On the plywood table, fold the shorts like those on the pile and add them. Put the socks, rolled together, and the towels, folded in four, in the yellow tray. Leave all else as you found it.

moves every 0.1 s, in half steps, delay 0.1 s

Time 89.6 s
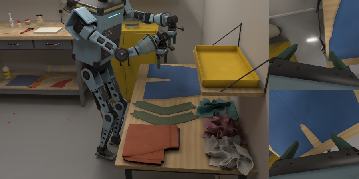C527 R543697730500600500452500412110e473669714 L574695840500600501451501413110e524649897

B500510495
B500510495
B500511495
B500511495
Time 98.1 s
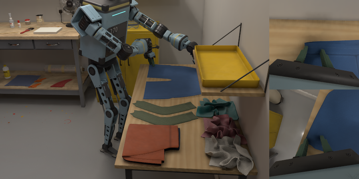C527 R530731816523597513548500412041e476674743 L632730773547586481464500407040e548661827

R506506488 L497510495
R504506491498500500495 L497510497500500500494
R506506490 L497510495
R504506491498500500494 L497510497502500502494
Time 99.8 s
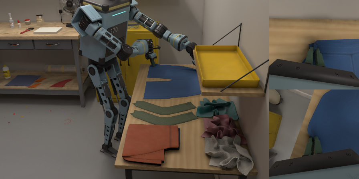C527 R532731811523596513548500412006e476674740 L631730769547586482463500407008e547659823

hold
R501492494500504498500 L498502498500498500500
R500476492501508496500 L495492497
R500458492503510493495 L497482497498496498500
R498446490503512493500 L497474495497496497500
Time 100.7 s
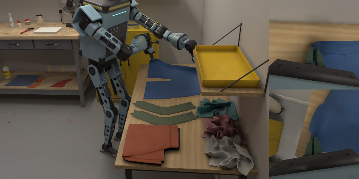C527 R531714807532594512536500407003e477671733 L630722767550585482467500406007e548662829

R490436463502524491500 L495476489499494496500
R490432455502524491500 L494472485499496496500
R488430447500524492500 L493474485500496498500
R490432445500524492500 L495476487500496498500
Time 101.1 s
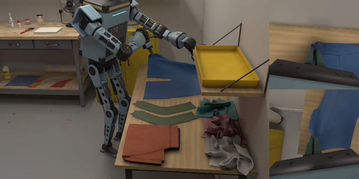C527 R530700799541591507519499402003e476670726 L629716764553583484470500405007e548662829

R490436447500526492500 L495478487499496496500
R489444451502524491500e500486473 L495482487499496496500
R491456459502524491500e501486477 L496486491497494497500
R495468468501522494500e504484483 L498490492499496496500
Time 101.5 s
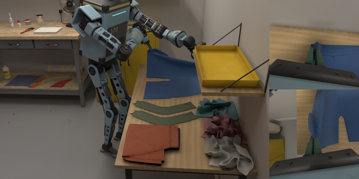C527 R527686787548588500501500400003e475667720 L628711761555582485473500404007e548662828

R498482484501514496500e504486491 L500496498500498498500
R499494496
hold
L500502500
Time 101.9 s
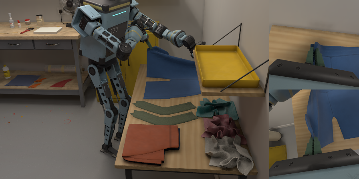C527 R527683784550586496492500400003e476665719 L627710761557581485475500403007e548662828

hold
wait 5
B500499500
B501497501
B503493503
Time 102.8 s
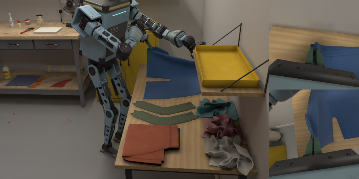C527 R527683784550587496493500400003e476665718 L627710761557581485475500403007e547662828

B505489504
B506486505
B507483506
B509480508
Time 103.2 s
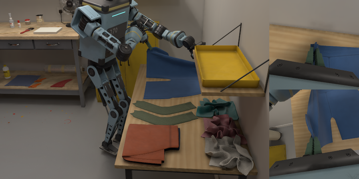C527 R526683779550587497494500400003e476665713 L627710757557581486476500403007e546662823

B510476509
B512473510
B513471510
B513469511
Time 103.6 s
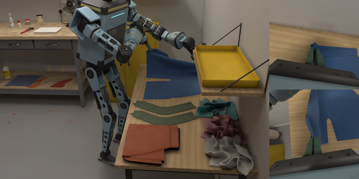C527 R525683769550587499497500400003e477665701 L626710750557581488479500402007e544662814

B514467512
B515465513
B516463513
B516462514
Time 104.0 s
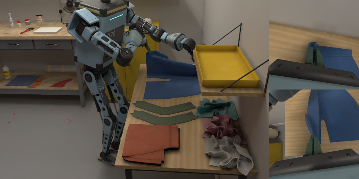C527 R524683756550587501501500400003e478665687 L626710741558581490483500401007e541662802

B517462514
B517462514
B517462514
B517461514
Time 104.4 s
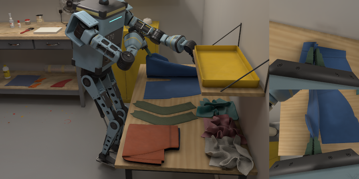C527 R523683742550587503505500400003e481665670 L626710731558581492487500401007e538662788

B516462514
B516463514
B516465513
B515466512
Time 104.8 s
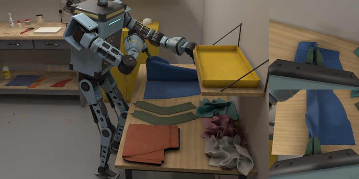C527 R523683727550587505509500400003e484665654 L626710721558581495491500400007e536662774

B514468512
B513470511
B512472510
B510475509
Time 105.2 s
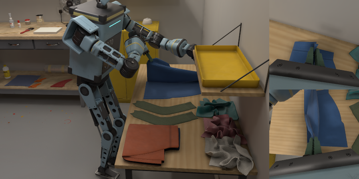C527 R523683716550587507512500401003e486665641 L627710713558581497495500400007e535662763

B509478508
B508481507
B507484506
R500500500 B505488505
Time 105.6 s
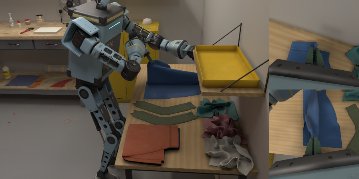C527 R524683708549587508515500401003e488665633 L627710708558581498497500400007e534662756

B504492503
B502495502
hold
hold
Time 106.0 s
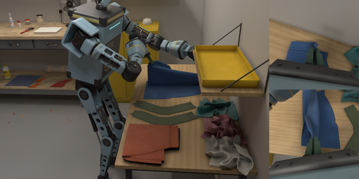C527 R524683706549587508515500401003e489665631 L627711706558581499498500400007e534662754

hold
hold
hold
hold
hold
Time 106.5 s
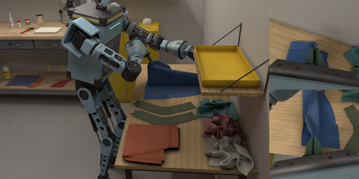C527 R524683706549587508515500401003e489665631 L627710706558581498497500400007e534662754

hold
R496516482508512506500 L498506498503498497500
R492534465515524511500 L495512495505496495500
R490548449518530514500 L493520489507494494500
R489554441518530514500 L493520489506494492500
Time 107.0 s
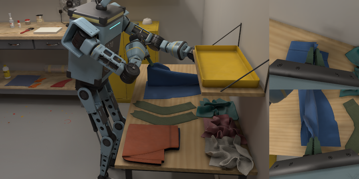C527 R523688702546589509504508400003e483671626 L626712706560580502499503400007e533663752

R488562439520530514500 L491522490506494492500
R487564441519530512500 L492524492507494494500
R487560450517530512500 L493522489507494494500
R489556459517530512500e448526469 L494520493509494494500
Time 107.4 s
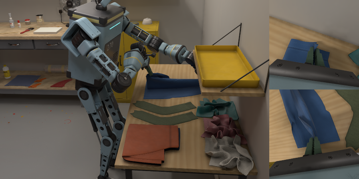C527 R521701689539591512480521404003e469680615 L625717704563577509504507400007e531664747

R492552473516524509500e451522474 L495520495507496494500
R496550480515520503500e450522479 L495518497505498495500
R496548484516518498500e449522483 L495516495505500497500
R495548487516518496500e449520485 L495520495507500496500
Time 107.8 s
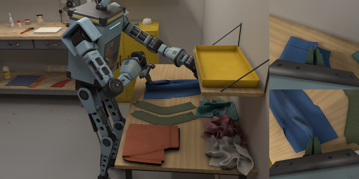C527 R519713683537592516462531413003e458685610 L624721702566574514507512401007e530664743

R495546489516518496500 L497518495505498497500
R495542489516518498500 L497514497505498497500
R496538491516518498500 L497514497505498497500
R499534494514518499500 L498514498505498497500
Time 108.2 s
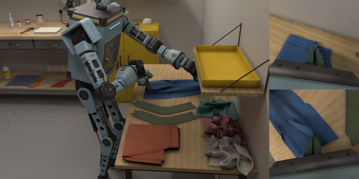C527 R518722681541589522452541423003e448689608 L623725702568571518508516402007e528663737

R499526496514518499500 L498510498505500495500
R500518498514518497500 L498506500507500496500
R500510500510512498500
L500500500
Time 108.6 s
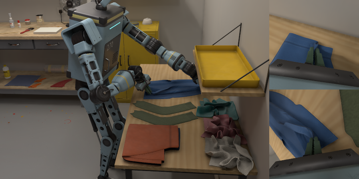C527 R518727680545585525443550434003e442691609 L622727701569569521510520403007e527661733

hold
hold
hold
hold
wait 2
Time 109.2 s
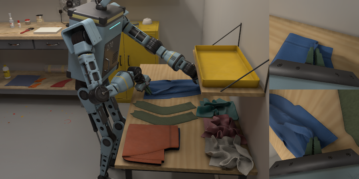C527 R518728680546585526443550435003e442691609 L622727701569569521510521403007e527662733

hold
R494490499 L496494501
R489482498 L494488499
R487482499 L492486500
R487486499 L491486498
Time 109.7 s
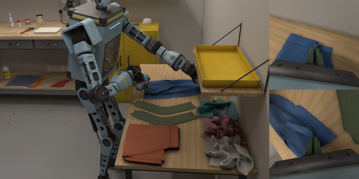C527 R517725680546585526443550435003e441691608 L621725701569569521510521403007e527664737

R489494498 L492494500
R492502500 L494504499
R494510501 L496508499
R496514499 L498510498
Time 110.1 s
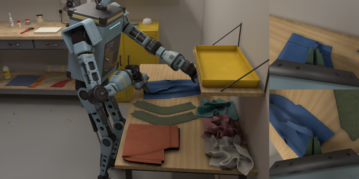C527 R515725680546585526443550435003e440691608 L620725701569569521510521403007e527666739

R496514499 L498510500
R498512498e501498496 L498510500
R498508500
hold
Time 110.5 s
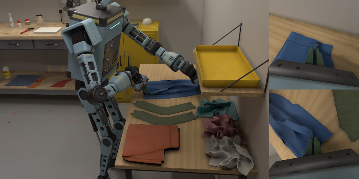C527 R514727680546585525443550435003e439691607 L619727701569569521510521403007e527666738

hold
hold
hold
R500500498490492510510 L499502496494504501506
R497500495482486520523 L499502494488508503520
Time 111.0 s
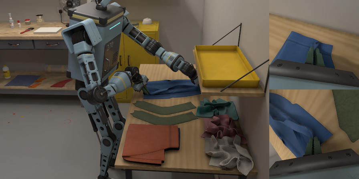C527 R514727679543587524443547433010e441691608 L619727700569569520508519402008e527667740

R498498490479484525500 L501502494485510506500
R497496488477484526516 L500500490485510506518
R497496486477482526500 L497498486487510505500
R494498485479482523500 L497498486487512505500
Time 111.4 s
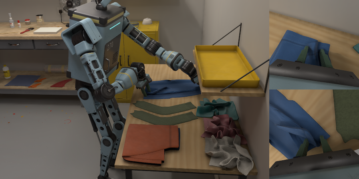C527 R513727677523596513446524420040e453687610 L619727699568573507501509400040e527669746

R494500483483484514500 L496500484486512503500
R494500481489486507504 L496500482486510503504
R493500477490488502500 L495500479487508505500
R492500473492486502500 L496498474487508505500
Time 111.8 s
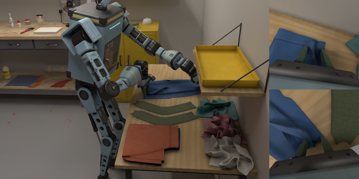C527 R512727673516599505454512412044e457685609 L618727695566575494493499400044e527671749

R491502471492486502500 L494500473487510505500
R491502471492486502504 L494500473487510505504
R489500472490486502500 L494498473487510505500
R491500471490486502500e501484477 L494498473484510504500
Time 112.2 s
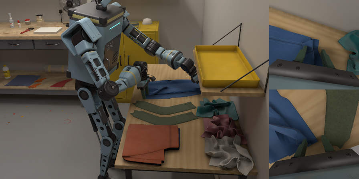C527 R510727667514599500464505407048e456683605 L617726689562576482486488402048e527671750

R494500475492486502500e501484479 L492498475484510504500
R495498479492488502504e501488485 L493498479489510505505
R498488482e501488487 L490486484499508504500
R503474485498498500500 L485476489509506502500
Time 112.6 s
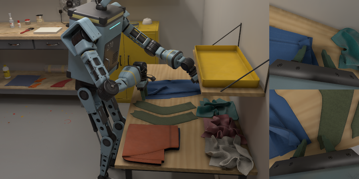C527 R509726662513599496471500404052e457680601 L615725684558577473480481404053e527671750

R509456486 L479460490515506501500
R511442485500500500505 L475452491515506501505e513490511
R515432486 L476442493515506501500
R514432489e529466485 L474444496515506503500
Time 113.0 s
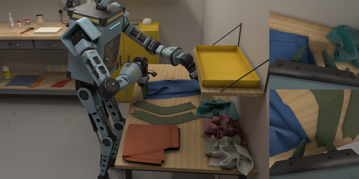C527 R511714658513599496472500404057e460676599 L610715682557580478475491403058e529669752

R512440491e534454480 L479450497515506501500
R509456494e529456481 L484464500515506501500
R505478497e516474490 L492482500
R502492500500500500503 L498492498502502502503
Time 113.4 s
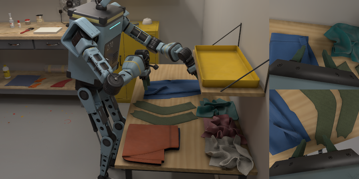C527 R513704657514599496472500404057e466667596 L607707682555582483472500404058e531666752

L500502500
hold
hold
hold
R503506514500496502496e513492501 L506506507500496500495
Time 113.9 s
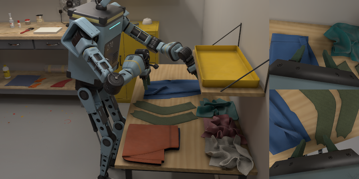C527 R513704657513599496472500404060e466667596 L607707682555582483471500404061e531666752

R504512528500492502492e524486507 L511510514500492502491
R505518540500490502500e527494519 L519516520500490502500
R505522548500490502495 L524516525500490502496
R506526554501490504500 L525520529500490502500
